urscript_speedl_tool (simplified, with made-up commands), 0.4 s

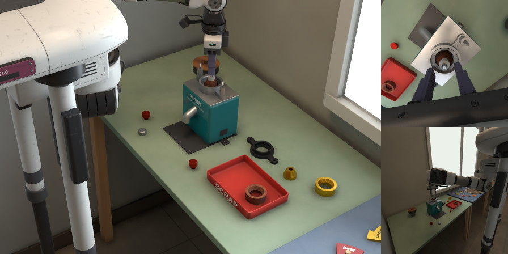R 77 987 1580, 0 100 0, 5 0 100, 36. Base. Camera 1212, 1 61 79, 100 -2 0

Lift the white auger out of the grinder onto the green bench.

speedl(in_tool([-0.001, -0.001, 0.046, 0.01, 0.01, 0.01]), a=5)
rq_move(172)
set_base([0.000, 0.000, 0.000])
